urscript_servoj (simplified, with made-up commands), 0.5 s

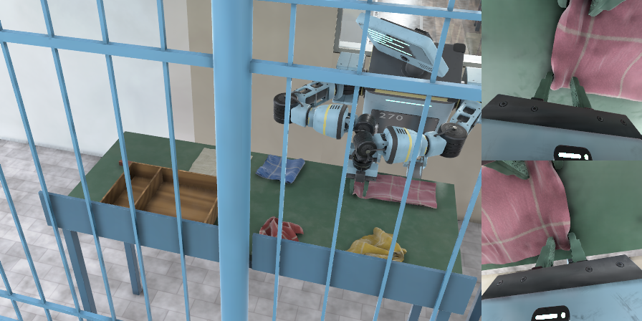R joints 117 41 -88 127 85 -89 84, 406 -133 13, 4 5 -100, 3 -100 -5, 28. L joints 117 -13 -85 58 84 -94 -108, 517 -127 13, -2 3 -100, -2 100 3, 35. Torso joints 342. Base. Camera 2028 -111 1170, -78 -24 -58, -29 96 0
right: servoj([2.0424, 0.7106, -1.5274, 2.2108, 1.4823, -1.5498, 1.4726])
right: rq_move(190)
left: servoj([2.0415, -0.2265, -1.4881, 1.0126, 1.4609, -1.6454, -1.8844])
left: rq_move(173)
set_torso([0.342])
set_base([0.000, 0.000, 0.0000])

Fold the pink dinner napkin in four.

right: servoj([2.0392, 0.6916, -1.5299, 2.2028, 1.4765, -1.5490, 1.4843])
right: rq_move(205)
left: servoj([2.0371, -0.2061, -1.4890, 1.0428, 1.4574, -1.6457, -1.8746])
left: rq_move(196)
set_base([0.000, 0.000, -0.0001])
